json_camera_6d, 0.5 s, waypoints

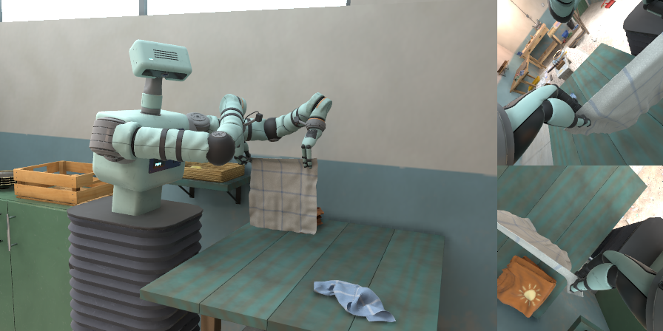R 1 -20 1602, 42 48 77, -33 87 -36, 0, tips 11 33 106, 18 41 105, 3 42 107. L 194 -5 1519, 2 96 29, 35 -28 89, 0, tips 11 -33 106, 19 -42 106, 2 -42 107. Base. Camera 1324, 3 -99 -16
{"right": {"position": [0.001, -0.020, 1.602], "rotation": [0.846, 0.107, -0.522, -0.332, 0.872, -0.359], "gripper": 0.000, "thumb": [0.011, 0.033, 0.106], "index": [0.018, 0.041, 0.105], "middle": [0.003, 0.042, 0.107]}, "left": {"position": [0.194, -0.005, 1.519], "rotation": [-0.936, -0.081, 0.342, 0.351, -0.280, 0.894], "gripper": 0.000, "thumb": [0.011, -0.033, 0.106], "index": [0.019, -0.042, 0.106], "middle": [0.002, -0.042, 0.107]}, "base": [0.000, 0.000, 0.000]}

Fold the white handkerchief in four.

{"right": {"position": [-0.008, 0.006, 1.588], "rotation": [0.861, 0.106, -0.497, -0.351, 0.830, -0.432], "gripper": 0.000, "thumb": [0.013, 0.048, 0.102], "index": [0.017, 0.033, 0.101], "middle": [0.004, 0.037, 0.104]}, "left": {"position": [0.185, 0.022, 1.505], "rotation": [-0.936, -0.078, 0.344, 0.349, -0.356, 0.867], "gripper": 0.000, "thumb": [0.014, -0.048, 0.101], "index": [0.017, -0.034, 0.103], "middle": [0.003, -0.037, 0.104]}, "base": [0.000, 0.000, 0.000]}
